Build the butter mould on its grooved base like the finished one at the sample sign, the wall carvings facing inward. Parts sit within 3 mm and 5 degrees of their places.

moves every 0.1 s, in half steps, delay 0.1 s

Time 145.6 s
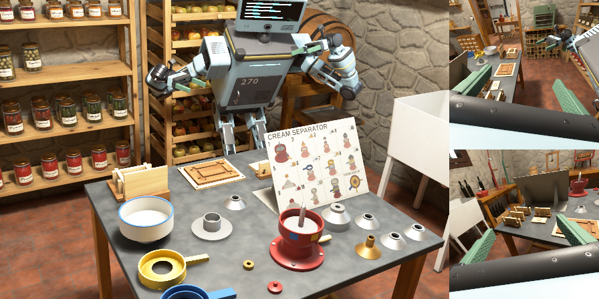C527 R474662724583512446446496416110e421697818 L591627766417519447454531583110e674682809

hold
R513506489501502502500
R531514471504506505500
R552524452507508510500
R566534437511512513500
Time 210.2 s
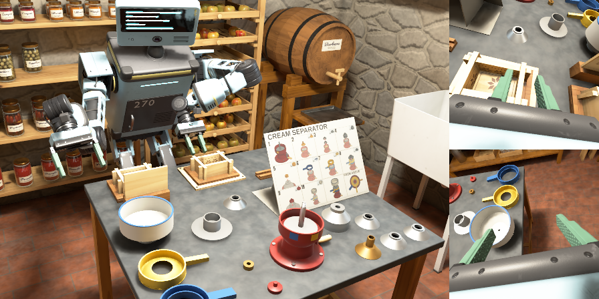C527 R400665531546565440421500439110e381682620 L479696635538559429412500453040e527631692

L464440566e479458498
L469452554
L477464539e483466499
L486480523e484470501
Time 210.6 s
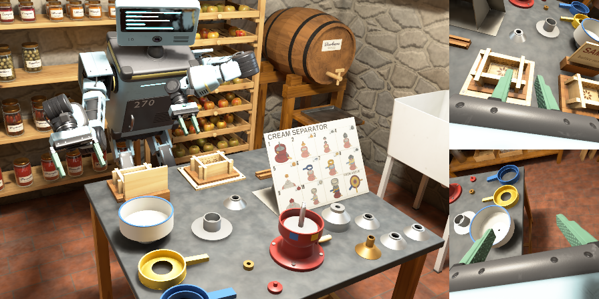C527 R400665531546565440421500439110e381682620 L472683648538559428412500453040e523623692

L495492510
hold
hold
hold
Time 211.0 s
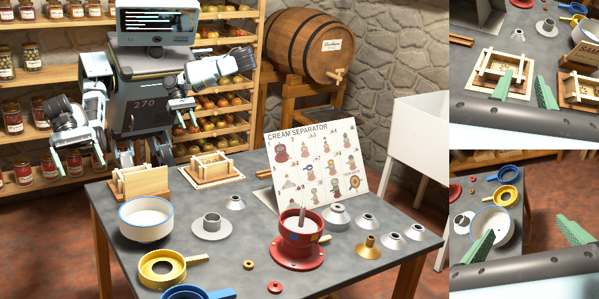C527 R400665531546565440421500439110e381682620 L470681651538559429412500453040e521619692

hold
hold
hold
hold
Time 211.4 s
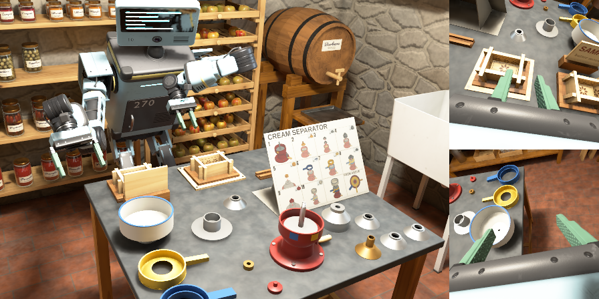C527 R400665531546565440421500439110e381682620 L470681651538559429412500453040e521619692

hold
hold
hold
hold
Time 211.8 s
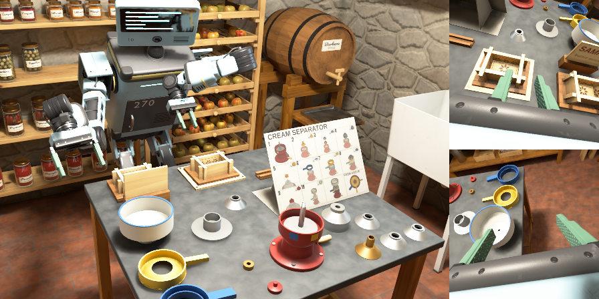C527 R400665531546565440421500439110e381682620 L470681651538559429412500453040e521619692

done
